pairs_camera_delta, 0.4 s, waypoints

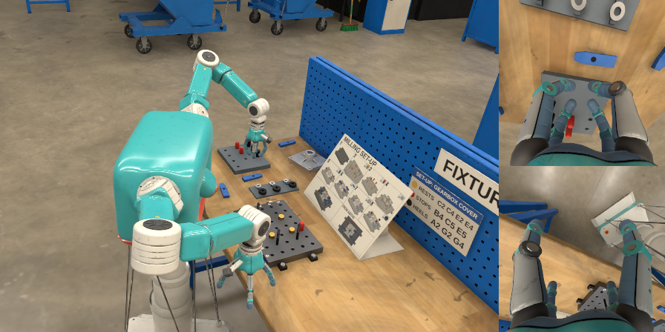R -8 319 1218, -7 85 53, -12 -53 84, 126, tips 0 -73 123, 72 0 123, 0 72 123, -72 0 123. L 24 -54 1941, -6 85 53, -16 51 -84, 29, tips 0 21 123, 21 0 123, 0 -21 123, -21 0 123. Base. Camera 1079, 6 -85 -53

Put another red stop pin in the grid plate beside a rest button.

R: position x=-1 y=-1 z=+0 rotation rx=+0.0 ry=+0.0 rz=-0.1 thumb thumb_x=+0 thumb_y=+0 thumb_z=+0 index index_x=+0 index_y=+0 index_z=+0 middle middle_x=+0 middle_y=+0 middle_z=+0 | L: position x=-57 y=-55 z=+118 rotation rx=+0.1 ry=+3.4 rz=+1.8 grip=+11 thumb thumb_x=+0 thumb_y=+5 thumb_z=+0 index index_x=+6 index_y=+0 index_z=+0 middle middle_x=+0 middle_y=-6 middle_z=+0 ring ring_x=-6 ring_y=+0 ring_z=+0 | base forward=+0 left=+0 turn_left=+0.0
